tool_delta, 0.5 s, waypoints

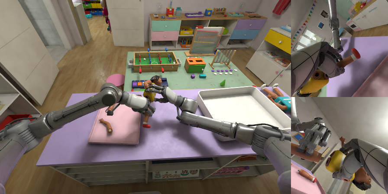R 27 499 500, -89 31 35, -33 -95 1, 66, tips 12 8 134, 25 90 136, 7 90 135, -11 47 61. L 10 539 400, 39 90 21, -90 32 28, 19, tips 15 -32 134, 25 -67 135, 7 -68 135, -11 -47 60. Base. Head -3 46. Camera 1389, 0 72 69, 100 0 0

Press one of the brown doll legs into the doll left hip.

R500500500500500500485t502538493i500482498m499481495r500499500 L484505499497501496485t503467487i497517494m499517492r500500500 B500500500
